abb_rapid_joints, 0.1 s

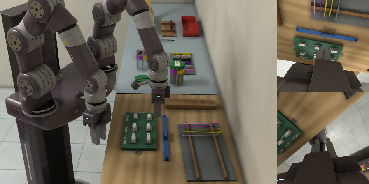R joints -5 -7 35 123 0 28 5, 306 -167 117, 0 0 -100, 0 -100 0, 24. L joints -16 16 22 111 -2 32 48, 386 99 102, -1 2 -100, 50 -86 -2, 5. Torso joints 658. Base. Camera 1016 -1020 920, -47 73 -49, 84 54 0
T_ROB_R: MoveAbsJ [-4.9,-7.1,35.2,123.4,0.3,28.1,4.6], vmax, fine, tool0;
T_ROB_R: g_MoveTo 24.4;
T_ROB_L: MoveAbsJ [-16.1,16.2,21.6,110.6,-1.9,32.5,47.8], vmax, fine, tool0;
T_ROB_L: g_MoveTo 4.9;
Set_torso [658.0];
Set_base [0.0,0.0,0.0];

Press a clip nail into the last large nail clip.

T_ROB_R: MoveAbsJ [-4.9,-7.1,35.2,123.5,0.5,28.1,4.4], vmax, fine, tool0;
T_ROB_L: MoveAbsJ [-22.1,19.4,21.6,107.3,-0.2,32.1,52.4], vmax, fine, tool0;
T_ROB_L: g_MoveTo 0.0;
Set_base [-0.1,-0.3,0.0];
